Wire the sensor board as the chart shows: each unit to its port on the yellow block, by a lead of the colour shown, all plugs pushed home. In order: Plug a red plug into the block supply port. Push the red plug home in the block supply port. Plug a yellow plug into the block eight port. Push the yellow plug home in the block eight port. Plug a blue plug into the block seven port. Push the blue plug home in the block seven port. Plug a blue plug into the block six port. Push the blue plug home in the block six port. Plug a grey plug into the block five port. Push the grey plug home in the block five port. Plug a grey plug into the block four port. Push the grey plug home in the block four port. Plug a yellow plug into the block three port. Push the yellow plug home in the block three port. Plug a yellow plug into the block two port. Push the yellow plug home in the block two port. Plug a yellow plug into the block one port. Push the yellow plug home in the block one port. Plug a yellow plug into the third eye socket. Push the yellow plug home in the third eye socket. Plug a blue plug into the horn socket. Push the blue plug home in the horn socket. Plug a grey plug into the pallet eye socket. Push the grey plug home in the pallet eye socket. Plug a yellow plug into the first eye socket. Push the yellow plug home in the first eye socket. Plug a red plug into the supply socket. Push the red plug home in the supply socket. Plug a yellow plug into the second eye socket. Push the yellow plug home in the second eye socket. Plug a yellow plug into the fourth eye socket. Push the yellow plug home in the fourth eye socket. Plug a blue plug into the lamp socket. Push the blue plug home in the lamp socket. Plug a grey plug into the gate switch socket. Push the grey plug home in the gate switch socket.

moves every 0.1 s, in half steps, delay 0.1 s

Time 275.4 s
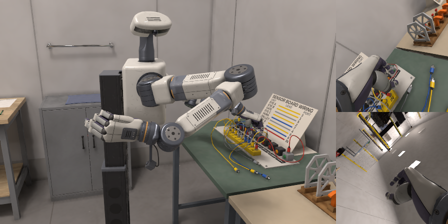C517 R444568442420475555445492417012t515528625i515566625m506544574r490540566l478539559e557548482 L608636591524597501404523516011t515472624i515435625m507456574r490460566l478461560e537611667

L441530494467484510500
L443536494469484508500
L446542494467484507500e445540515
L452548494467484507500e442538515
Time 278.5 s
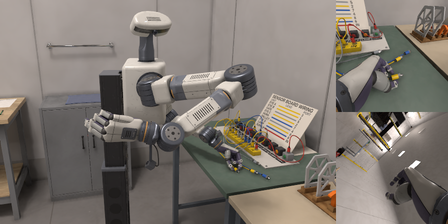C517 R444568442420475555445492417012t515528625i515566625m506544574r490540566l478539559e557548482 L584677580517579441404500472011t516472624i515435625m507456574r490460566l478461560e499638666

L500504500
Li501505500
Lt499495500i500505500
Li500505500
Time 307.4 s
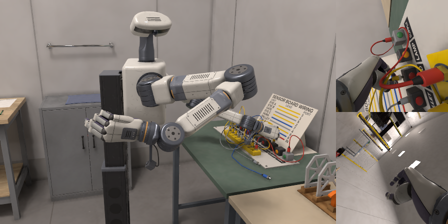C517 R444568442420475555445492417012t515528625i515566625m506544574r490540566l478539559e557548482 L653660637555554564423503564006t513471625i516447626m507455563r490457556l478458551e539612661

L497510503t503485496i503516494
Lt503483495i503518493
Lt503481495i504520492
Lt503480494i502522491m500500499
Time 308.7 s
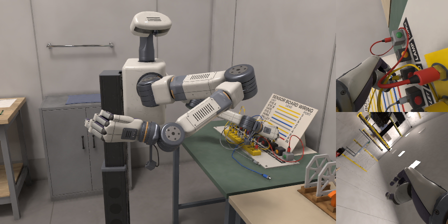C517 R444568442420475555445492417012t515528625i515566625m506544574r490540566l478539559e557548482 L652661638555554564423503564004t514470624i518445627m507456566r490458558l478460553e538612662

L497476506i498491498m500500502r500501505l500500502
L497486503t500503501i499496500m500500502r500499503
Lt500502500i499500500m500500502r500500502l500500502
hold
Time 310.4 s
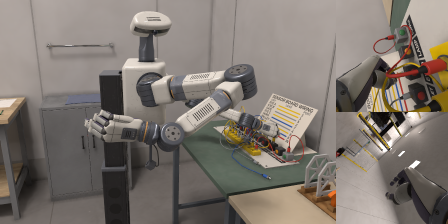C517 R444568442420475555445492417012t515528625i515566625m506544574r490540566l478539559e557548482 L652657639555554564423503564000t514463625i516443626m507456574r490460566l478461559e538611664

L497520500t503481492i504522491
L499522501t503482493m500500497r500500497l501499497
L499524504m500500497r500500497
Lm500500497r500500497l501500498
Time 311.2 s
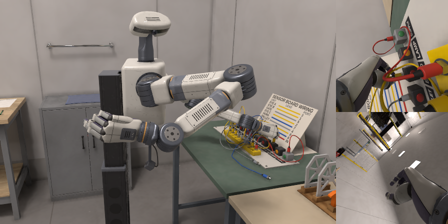C517 R444568441420475555445493417012t515528625i515566625m506544574r490540566l478539559e557548482 L652659638556553563423504564000t513460624i516443626m507456568r490460560l479460554e538612663

Lm500500497r500499498l500499498
L500522506
L503522506m500499497r499499499l500499498
hold
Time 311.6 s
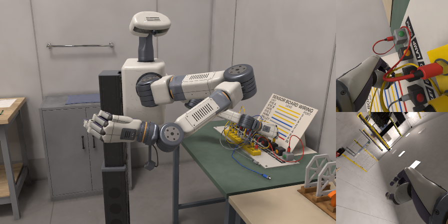C517 R444568441420475555445493417012t515528625i515566625m506544574r490540566l478539559e557548482 L652659638556553563423504564000t513460624i516443626m507456565r490459557l478459552e538612663

L500522508
L497522508r500499499
L494522508
L491522506
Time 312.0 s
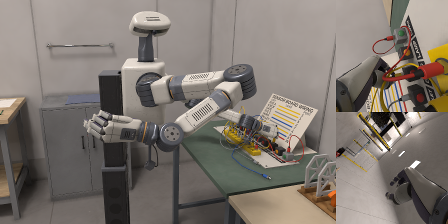C517 R444568441420475555445493417012t515528625i515566625m506544574r490540566l478539559e557548482 L652659639556553563423504564000t513460624i516443626m507455563r490458557l478459551e538612663

L493522504
L497522503
hold
L500516506
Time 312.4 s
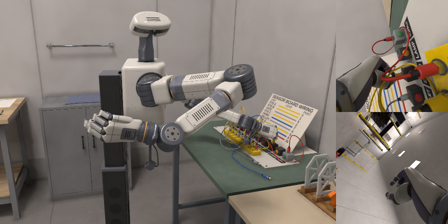C517 R444568442420475555445493417012t515528625i515566625m506544574r490540566l478539559e557548482 L651659638556554563423504564000t513461624i516443626m507455563r490458556l478459551e537613663

L501516507
hold
hold
L500512506i503521492r500499500
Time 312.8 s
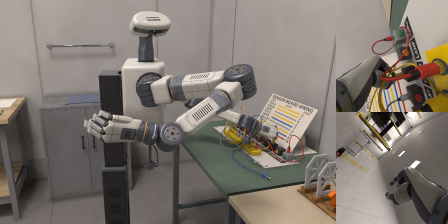C517 R444568442420475555445493417012t515528625i515566625m506544574r490540566l478539559e557548482 L651659639556554563423504564000t513461624i516444626m507455563r490458556l478459551e537613663

L500508506t503489496i502514495m500500502r500500501l500500501
L497506503t501502499i499502498m500501506r500501503l501502505
L493506499t498510500i495492499m500503509r500502508
L492498494t500511500i498490499m499501508r500501505l501502507
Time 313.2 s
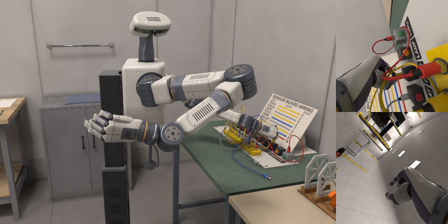C517 R444568442420475555445492417012t515528625i515566625m506544574r490540566l478539559e557548482 L651659639555554564423504564000t515463624i517443626m507456567r490458559l479460554e537613664

L486488486t500510501i497490500m499500503
L478474474494498500500t500507500i498496500m500500502r500500502l500500503
L472464463489494500500t500504500i499500500m500500502
L471456459480488500500i500501500r500500502e500496506
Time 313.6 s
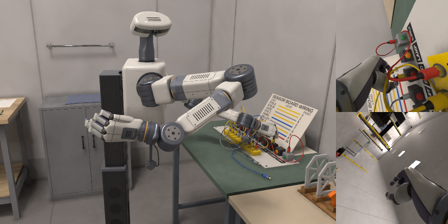C517 R444568442420475555445492417012t515528625i515566625m506544574r490540566l478539559e557548482 L647656635554556563422505563014t515474624i515433625m506457573r490459564l479461559e536613665

L473454459473484501500t500498500r500500502
L476452462467482501500t500497500i500501500
L478452460466480503500
L478452460466480503500
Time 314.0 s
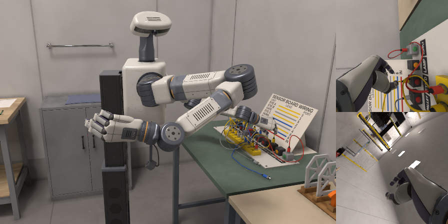C517 R444568442420475555445492417012t515528625i515566625m506544574r490540566l478539559e557548482 L642646626547569556416516551013t515473624i515434625m506457574r490459566l479461560e536613666

L479452459466482503500
L478456457466482503500
L475462455466480500500
L472472449466480500500
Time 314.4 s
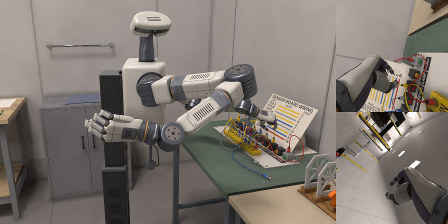C517 R444568442420475555445492417012t515528625i515566625m506544574r490540566l478539559e557548482 L636637616539582542409526533012t515472624i515434625m506457574r490459566l479461560e537614663

L471480447467480501500
L471490445466482503500
L469496443466482503500e496522465
L469504446467480501500e493524465
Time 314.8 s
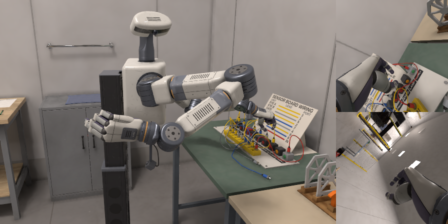C517 R444568442420475555445492417012t515528625i515566625m506544574r490540566l478539559e557548482 L630633604533591525406531513012t515472624i515434625m506457574r490459566l479461560e536618655

L469510446467480501500e488528462
L468516445466482503500e481530460
L469520446465482501500
L469526449466480500500
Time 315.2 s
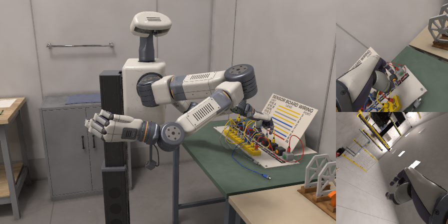C517 R444568442420475555445492417012t515528625i515566625m506544574r490540566l478539559e557548482 L623636592530595506405530492012t515472624i515434625m506457574r490459566l479461560e534624648

L471532450467480501500
L474536453467482501500
L475542457467482501500
L476546462466482503500
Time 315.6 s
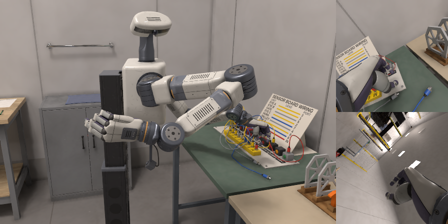C517 R444568442420475555445492417012t515528625i515566625m506544574r490540566l478539559e557548482 L617643581530594486407525471012t515472624i515434625m506457574r490459566l479461560e527632639

L478552466466480503500
L480556469466480500500e458528477
L482560473466482500500e459524484
L483562477466482500500e467518498
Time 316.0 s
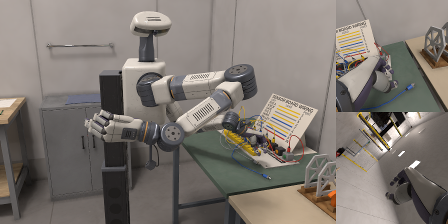C517 R444568442420475555445492417012t515528625i515566625m506544574r490540566l478539559e557548482 L612654573532589467413514453012t515472624i515434625m506457574r490459566l479461560e518638633

L487564482467482501500e472514500
L489562483473484501500e470514493
L489554483479488501500e472514486
L493530490489494500500
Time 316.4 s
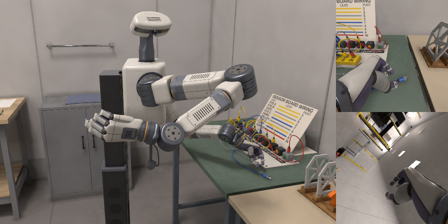C517 R444568442420475555445492417012t515528625i515566625m506544574r490540566l478539559e557548482 L610667568536580453419502441012t515472624i515434625m506457574r490459566l479461560e511642631

L497510497
hold
hold
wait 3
L510508493500498500500
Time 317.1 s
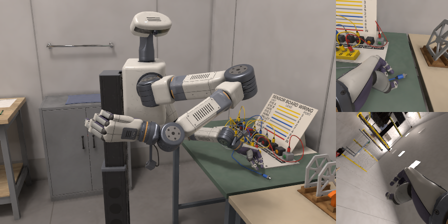C517 R444568442420475555445492417012t515528625i515566625m506544574r490540566l478539559e557548482 L609669567537579451420500440012t515472624i515434625m506457574r490459566l479461560e508643630

L520516486499496501500e523488489
L524520482500496500500e534482495
L523524483500496500500e537482498
L516524487500496500500e528486497
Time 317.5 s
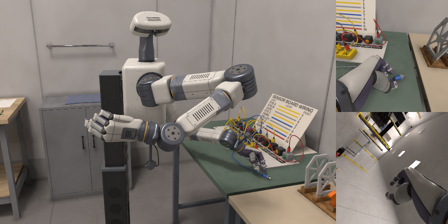C517 R444568442420475555445492417012t515528625i515566625m506544574r490540566l478539559e557548482 L612672565538579451421500438012t515472624i515434625m506457574r490459566l479461560e513641629

L510522493e517490497
L504518499500498500500e509496497
L501514499
L500508500
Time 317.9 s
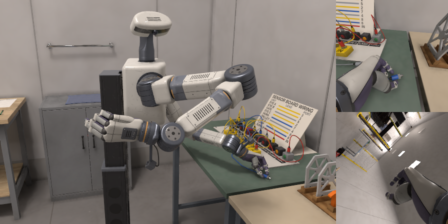C517 R444568442420475555445492417012t515528625i515566625m506544574r490540566l478539559e557548482 L615677563539579452423500437012t515472624i515434625m506457574r490459566l479461560e517638628

hold
Lt500498500i500503500
Lt500494499i501507499m500500498r500500498l500500498
Lt501489497i502512496m500500497r500500497l501500497
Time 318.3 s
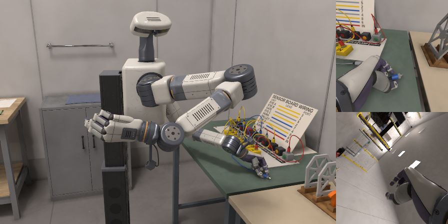C517 R444568442420475555445492417012t515528625i515566625m506544574r490540566l478539559e557548482 L615677563539579452423500436010t515471624i515436625m506457574r490459566l479461560e517639628

Lt501484495i502516494m500500497
L500502500t500488497i501511497m500500497r500500497l501499497
Lt500494499i501504499m500500497r500500497
Lt499497500i500503500m500500497l500500498
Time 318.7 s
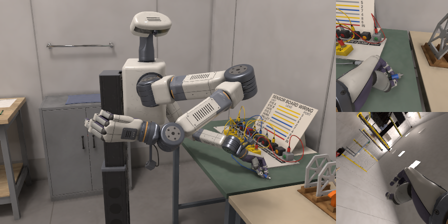C517 R444568442420475555445492417012t515528625i515566625m506544574r490540566l478539559e557548482 L615678563539579452423500436003t516467623i516441624m506457569r490459562l479460555e517639628

Lt500495499i501505499m500500497r500500497l500500498
Lt500493498i501507498m500500497l500500498
Lt500491497i502509497m500500497r500499497l500499498
Lt500489496i502510496m500500497l500499498
Lt500488496i502512495m500499498r500499498
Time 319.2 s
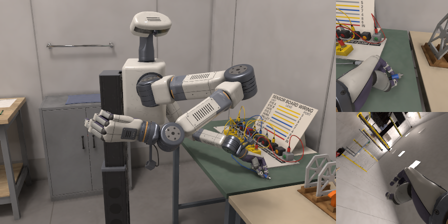C517 R444568442420475555445492417012t515528625i515566625m506544574r490540566l478539559e557548482 L615678563539579452423500436003t516467623i516441625m506456565r490459558l479460553e517639628

Lt500487496i501513495m500499498l500499499
L500500500t500485495i501514495r499499499l500499499
L501486501m500499499
L501470501503502500500t500488496i502511496r499499499
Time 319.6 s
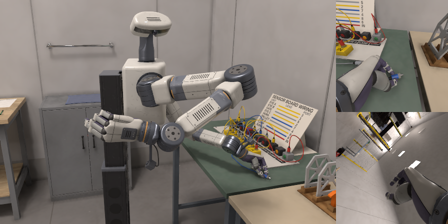C517 R444568442420475555445492417012t515528625i515566625m506544574r490540566l478539559e557548482 L615677563539579452423500436003t516466623i516441624m507455563r490458557l478458551e517639628

L501448501510506499500t500494498i501506498r500499499
L499436501518512499500t501496499i501505499
L500430503525516500500e534480514
L501428504531518500500e541472516
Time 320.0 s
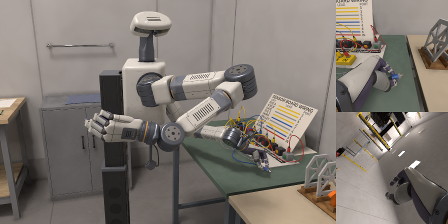C517 R444568442420475555445492417012t515528625i515566625m506544574r490540566l478539559e557548482 L615666564537583458419506441004t516467623i516441625m507455563r490457556l478458551e519638629

L503428506533518502500t500494499e541470513
L503428509533520502500i501506498
L504432513531520500500
L505432520531520500500t501493498
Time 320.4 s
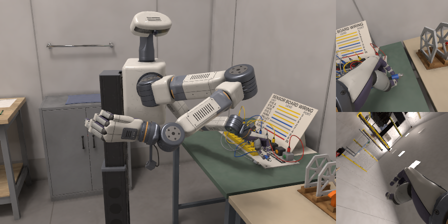C517 R444568442420475555445492417012t515528625i515566625m506544574r490540566l478539559e557548482 L615651566532591474412518456004t516467624i516441625m507455563r490457556l478458551e527632632

L510436527533518502500m500500501
L512440533534518500500
L514446540533520499500e535460536
L514452545531520500500e532460541
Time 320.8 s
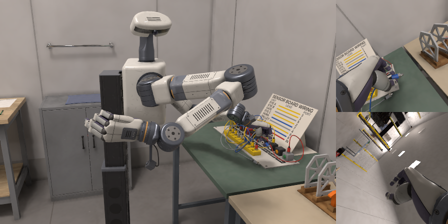C517 R444568442420475555445492417012t515528625i515566625m506544574r490540566l478539559e557548482 L617638573529595492407527474004t516467624i516441625m507455563r490457556l478458551e535625636

L517458551531520500500
L519464554533518502500
L526470555533518502500
L529476555531520500500
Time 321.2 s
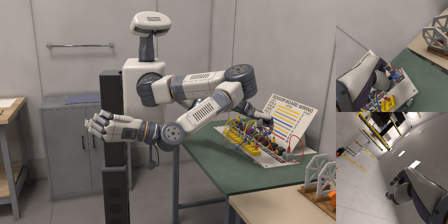C517 R444568442420475555445492417012t515528625i515566625m506544574r490540566l478539559e557548482 L621629584529595511405530494004t516466624i516441625m507455563r490457556l478458551e541617645

L532484555531520500500
L538488555531518500500
L542494554533518499500
L545500551533520499500e510466533
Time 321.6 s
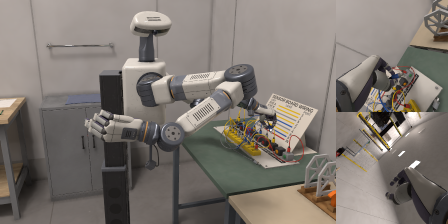C517 R444568442420475555445492417012t515528625i515566625m506544574r490540566l478539559e557548482 L628626597532590529405529515004t516466624i516441625m507455563r490457556l478458551e544610653

L545504548531520500500t500493498i501508498
L546508547531520500500
L549514547531520500500t500491497i501509497
L549518544531520500500t500493498i501507497m500500499
